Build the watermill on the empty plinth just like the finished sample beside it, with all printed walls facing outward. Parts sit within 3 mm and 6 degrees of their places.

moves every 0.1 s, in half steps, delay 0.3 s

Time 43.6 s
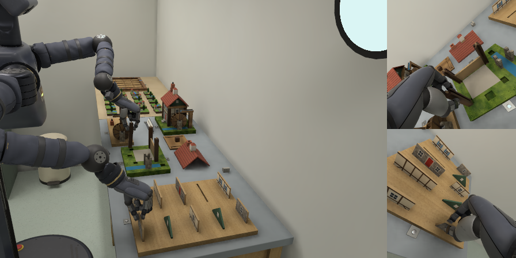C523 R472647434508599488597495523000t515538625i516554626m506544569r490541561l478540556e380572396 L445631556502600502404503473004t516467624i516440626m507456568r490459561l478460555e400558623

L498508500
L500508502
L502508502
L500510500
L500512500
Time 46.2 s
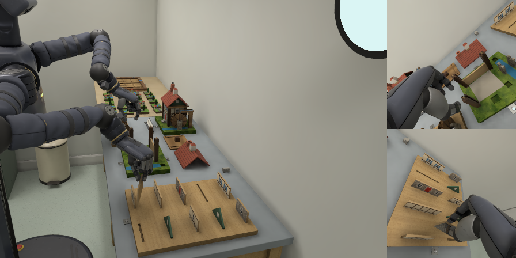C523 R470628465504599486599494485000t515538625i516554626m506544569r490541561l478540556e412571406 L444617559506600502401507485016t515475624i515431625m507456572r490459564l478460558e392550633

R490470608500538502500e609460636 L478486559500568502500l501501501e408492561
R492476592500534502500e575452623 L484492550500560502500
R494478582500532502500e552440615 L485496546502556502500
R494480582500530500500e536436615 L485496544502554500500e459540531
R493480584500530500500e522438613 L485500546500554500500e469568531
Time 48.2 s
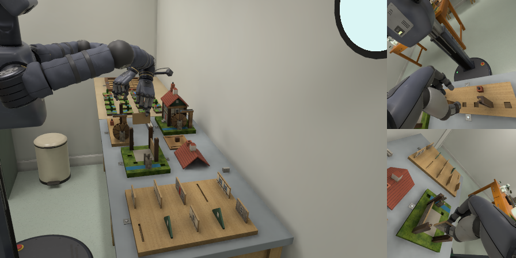C523 R461615561488599491522494403000t515538625i516554626m506544569r490541561l478540556e444548516 L420620625500600498581501558017t515475624i515431625m506456574r490459566l479461560e368567655

L496520511502516500500e507488495
L500516502e505494497
R500500500 L500508500
hold
hold
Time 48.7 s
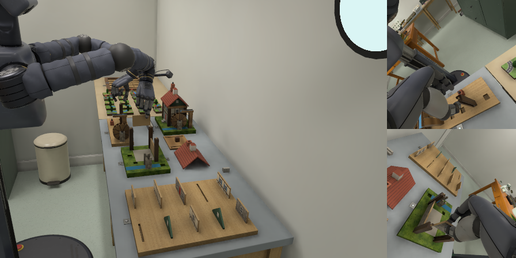C523 R461616561488599491523494403000t515538625i516554626m506544569r490541561l478540556e444550516 L418626633500600499596500530017t515475624i515431625m506456574r490459566l479461560e369562654

R498500500498498502500 L502514498502500500500t500499500
R498502498497496504500 L504530499502502500500t500496500i500503500
R500506498 L504532501
R500508500 L502524502t500496500i500503500
R498508500 L500512500t500497500i500504500
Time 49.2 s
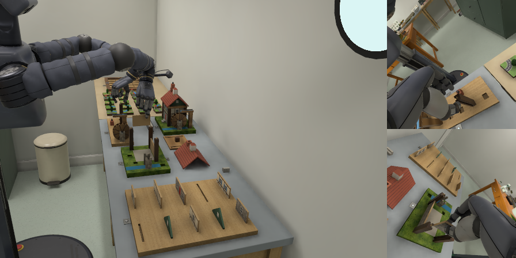C523 R460617561487599490524493403000t515538625i516554626m506544569r490541561l478540556e444550516 L418629633500600500596500529016t515475624i515431625m506456574r490459566l479461560e371564654

R498508500 Lt500497500
R500508500 Lt500497500i500504500
R500508500e504514499 Lt500497500i500504500
R500508500 Lt499497500i500504500
R500506498 Lt499497500i500504500
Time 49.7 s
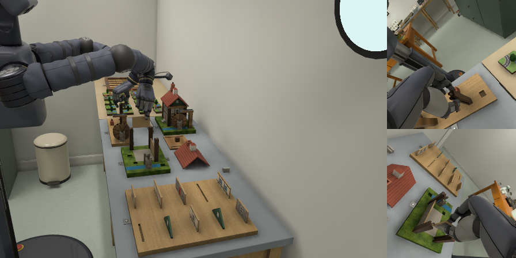C523 R460619561487599490524493403000t515538625i516554626m506544569r490541561l478540556e445551516 L418633633500600501596500529008t516469624i516436625m506456574r490459566l479461560e371565654

Lt500499500i500501500
Lt500497499i500503499m500500498r500500498l500500498
R500500500 Lt501497499m500500497r500500497
Lt501495499i501505499l500500497
R500502500 Lm500500497r500500497
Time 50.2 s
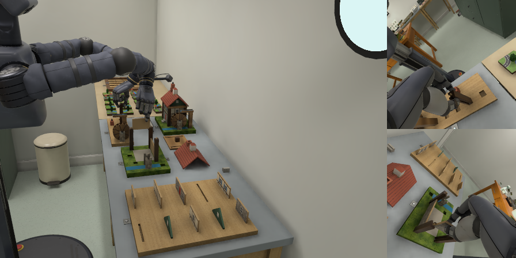C523 R460620560487599490524493403000t515538625i516554626m506544569r490541561l478540556e445553516 L418633633500600501596500529005t515467624i516439626m506456574r490459565l479461559e371565654

R500512500498500502500 Lm500500497l500499498
R500524500e503526505 Lr500499498
R500536500e505534503
R500546500e505538503
R500554500e506548501
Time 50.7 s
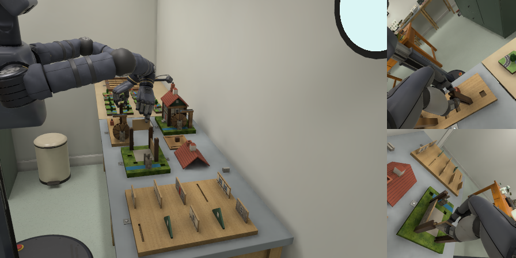C523 R460623561486598489524492403000t515538625i516554626m506544569r490541561l478540556e445556517 L418633633500600501596500529004t516467624i516440626m506456569r490459561l478460556e371565654

R500556500t499507498m500500499l501500499e504550499
R500554500e502548500
R500548500e500546500 Le502496498
R498536500e500534500
R498524500
